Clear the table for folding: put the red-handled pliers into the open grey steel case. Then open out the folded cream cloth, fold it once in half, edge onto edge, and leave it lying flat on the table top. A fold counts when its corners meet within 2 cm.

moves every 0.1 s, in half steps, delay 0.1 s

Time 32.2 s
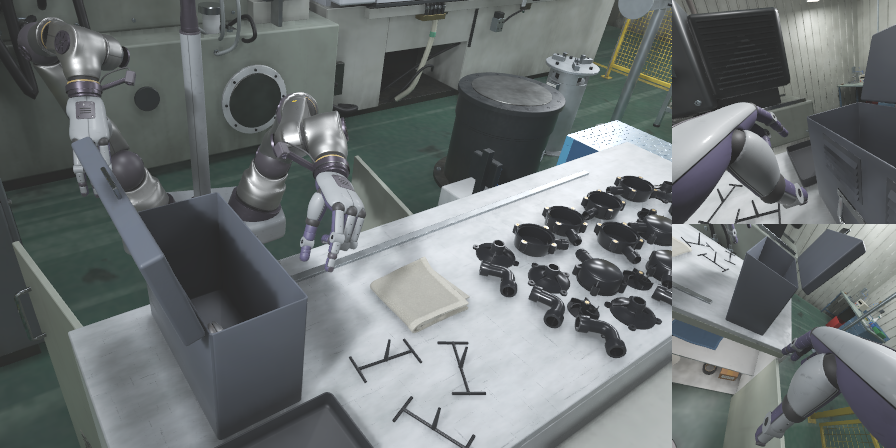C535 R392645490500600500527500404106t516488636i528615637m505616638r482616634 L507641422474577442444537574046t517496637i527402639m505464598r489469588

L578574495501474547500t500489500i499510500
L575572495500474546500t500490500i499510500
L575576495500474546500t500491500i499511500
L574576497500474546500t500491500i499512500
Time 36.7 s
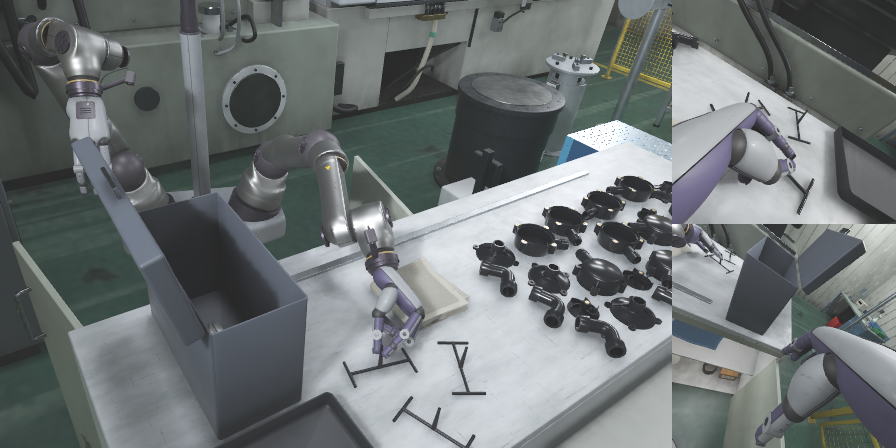C535 R392645490500600500527500404106t516488636i528615637m506616638r482616634 L532679411464552422407484532000t516459637i523443638m506464593r489473574

L474504469496480502500m500502495r500499497
L482504478497486500500
L495506491
Lm500501495
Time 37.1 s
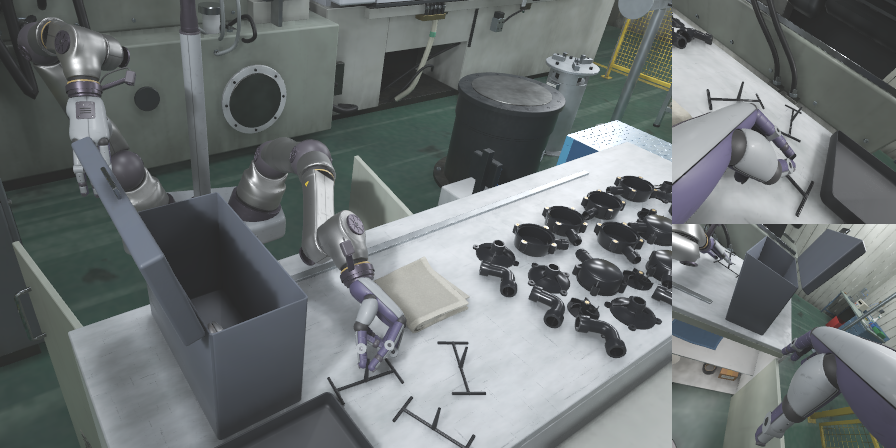C535 R392645490500600500527500404106t516488636i528615637m506616638r482616634 L527680405474550417403484521000t516459637i523443638m505465590r489472571

hold
Lt502488496i499511495m500501495
Lt502488497m500501495
Lt501491498i499508497m500501497
Lt500497499i500503499m500500501
Lt500501500i500499500m500499503
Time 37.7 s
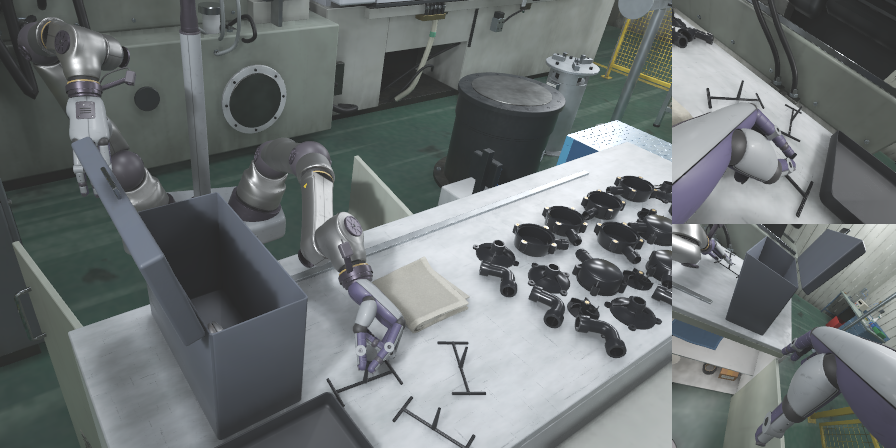C535 R392645490500600500527500404106t516488636i528615637m506616638r482616634 L527680405474550417403484521000t517459637i523441638m505465586r489472571

Lt500502500
Lt500502500i500499500
Lt499503500i500498500m500500501
Lt500506500i501493500m500500502r500500503
Lt500510500i501488500m500500506r500499509
Lt500514500i502485500m500499507r500499512
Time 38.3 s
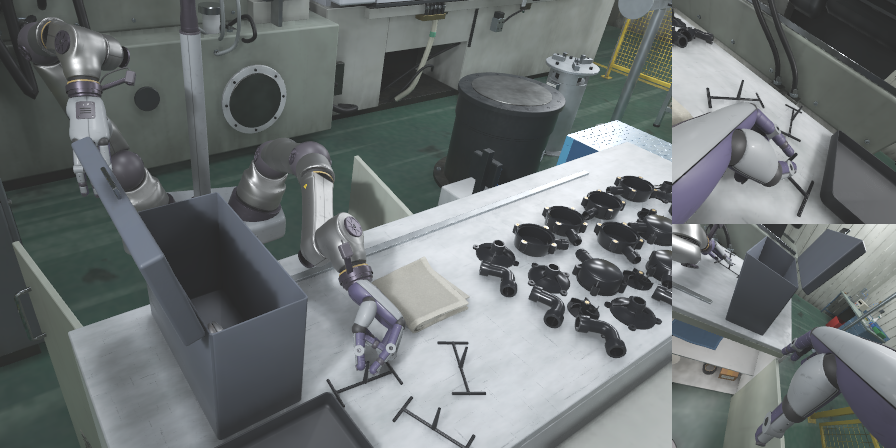C535 R392645490500600500527500404106t516488636i528615637m506616638r482616634 L527680405474550417403484521000t517463637i523438638m506465588r489472571

Lt500509500m500499507r500499512
Lm500499505r500498509
Lm500500504
Lr500499503
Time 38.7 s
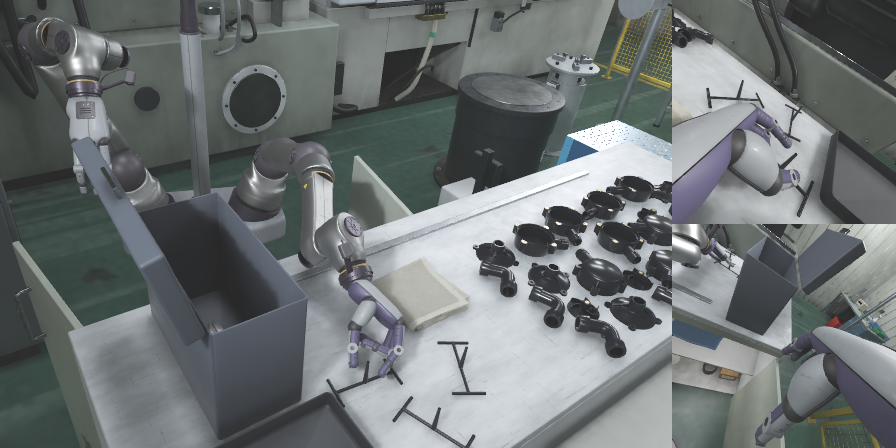C535 R392645490500600500527500404106t516488636i528615637m506616638r482616634 L527680405474550417403484521015t517475637i525423638m506464597r489470586

hold
L500498500497498500500
L499492502494498498500
L498486503491500498500
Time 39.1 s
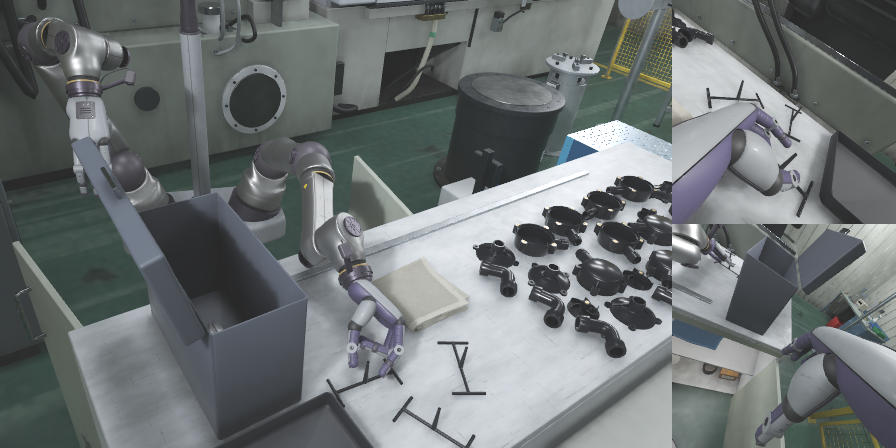C535 R392645490500600500527500404106t516488636i528615637m506616638r482616634 L527680405475548416403485520015t517475637i525423638m505464598r489470588

L495474506493502499500
L497462510496502499500
L508458522500502497500
L526464535507502498500
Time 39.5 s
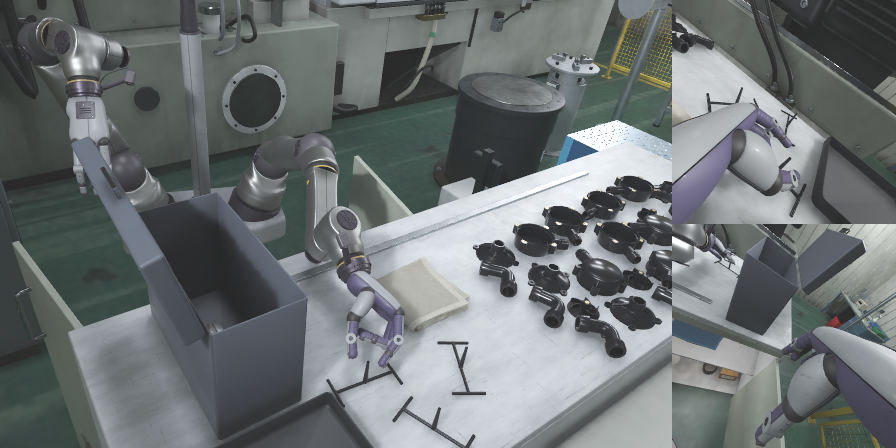C535 R392645490500600500527500404106t516488636i528615637m505616638r482616634 L527673407475545414403487521015t517475637i525423638m506464598r489470588

L548472556514502496500
L564482571519504495500
L578486582522506495500
L577492584522508495500
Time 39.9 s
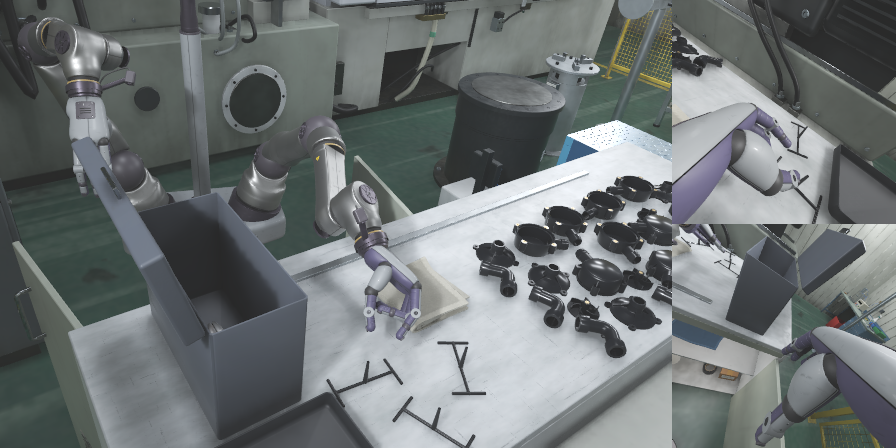C535 R392645490500600500527500404106t516488636i528615637m506616638r482616634 L539668420475555420403488522015t517475637i525423638m506464598r489470588

L579498580521506493500
L580502576519506492500
L581508572519506492500
L581512569517506491500
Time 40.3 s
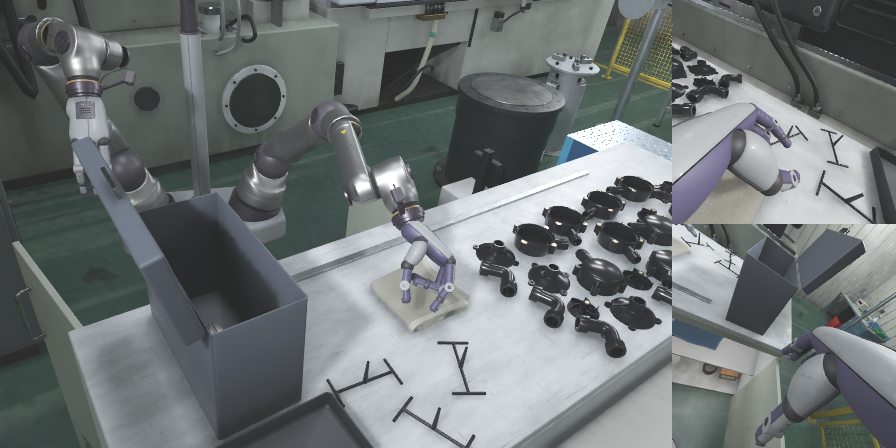C535 R392645490500600500527500404106t516488636i528615637m505616638r482616634 L556668438474567431404489526015t517475637i525423638m506464598r489470588

L576514562516506492500
L571512559515506494500
L554512545512504494500
L536508529510502497500
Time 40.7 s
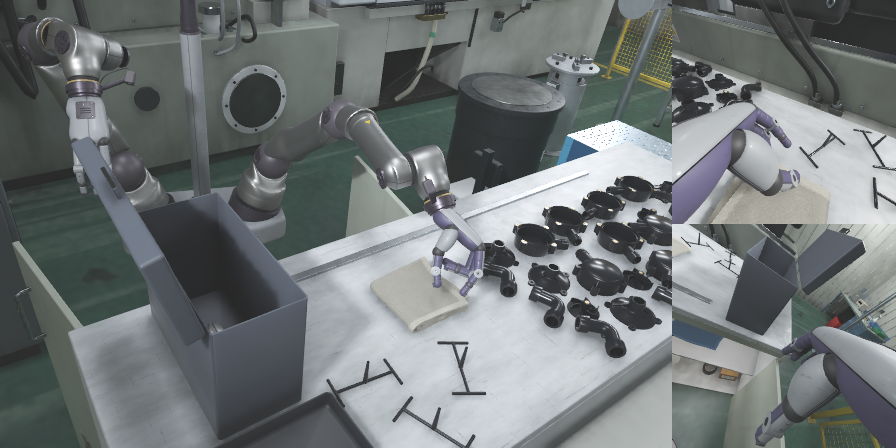C535 R392645490500600500527500404106t516488636i528615637m506616638r482616634 L572671451474575440405491529015t517475637i525423638m505464598r489470588

L516502512506502499500
L505502504
hold
hold
